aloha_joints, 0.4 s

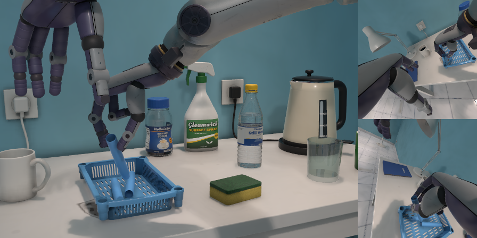R joints -33 69 52 -17 25 5, 683 180 151, 8 16 -98, 80 58 16, 13, tips 17 36 136, 24 66 137, 6 65 137, -11 28 71. L joints -3 15 110 -56 27 48, 553 309 261, 0 0 -100, -99 -12 0, 106, tips 17 12 136, 28 -115 137, 5 -116 138, -18 -116 134. Camera 105 503 310, 76 -62 -18, -63 -77 -1
[-0.058, 0.265, 1.926, -0.975, 0.471, 0.845, 1.00, 0.017, 0.012, 0.136, 0.028, -0.115, 0.137, 0.005, -0.116, 0.138, -0.018, -0.116, 0.134, -0.579, 1.203, 0.901, -0.292, 0.437, 0.096, 0.12, 0.017, 0.036, 0.136, 0.024, 0.066, 0.137, 0.006, 0.065, 0.137, -0.011, 0.028, 0.071]

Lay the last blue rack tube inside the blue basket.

[-0.058, 0.265, 1.926, -0.975, 0.471, 0.845, 1.00, 0.017, 0.012, 0.136, 0.028, -0.115, 0.137, 0.005, -0.116, 0.138, -0.018, -0.116, 0.134, -0.575, 1.182, 1.102, -0.807, 0.333, 0.313, 0.00, 0.018, 0.045, 0.134, 0.024, 0.062, 0.136, 0.005, 0.061, 0.136, -0.011, 0.028, 0.071]
